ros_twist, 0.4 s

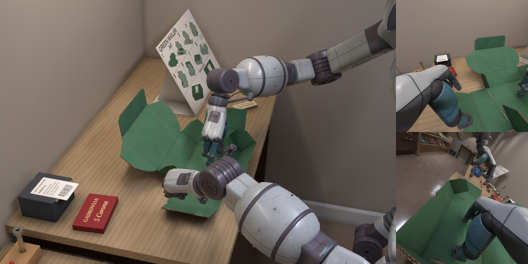R 625 -27 22, 1 0 -100, 11 99 0, 50, tips 21 10 153, 20 105 154, 9 54 91. L 639 269 93, 4 -47 -88, -100 1 -5, 49, tips 22 -11 154, 21 -106 155, 8 -54 93. Base. Camera 326 1342 1028, 21 -81 -54, -97 -26 1

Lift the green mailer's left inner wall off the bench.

right_twist: {linear: {x: 0.000, y: 0.000, z: 0.000}, angular: {x: 0.00, y: 0.00, z: 0.00}}
right_gripper: {position: 0.048}
right_thumb: {thumb_x: 0.000, thumb_y: 0.000, thumb_z: 0.000}
right_index: {index_x: 0.000, index_y: 0.000, index_z: 0.000}
right_middle: {middle_x: 0.000, middle_y: 0.000, middle_z: 0.000}
left_twist: {linear: {x: 0.003, y: 0.066, z: -0.154}, angular: {x: 0.00, y: 0.00, z: 0.00}}
left_gripper: {position: 0.049}
left_thumb: {thumb_x: 0.000, thumb_y: 0.000, thumb_z: 0.000}
left_index: {index_x: 0.000, index_y: 0.000, index_z: 0.000}
left_middle: {middle_x: 0.000, middle_y: 0.000, middle_z: 0.000}
cmd_vel: {linear: {x: 0.000, y: 0.000}, angular: {z: 0.000}}
